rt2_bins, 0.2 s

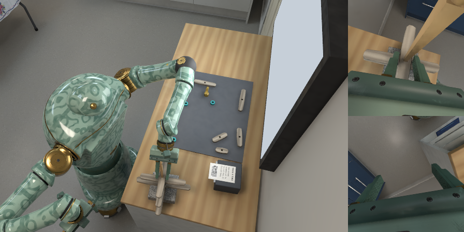R 338 -366 121, 0 0 -100, 9 100 0, 110. L 514 -67 157, 23 -62 -75, -94 -34 0, 31. Base. Camera 770 -401 1239, -28 47 -84, 87 49 -1

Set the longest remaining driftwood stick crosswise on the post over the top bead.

0 128 128 128 128 128 128 0 128 128 127 128 128 128 161 128 128 128
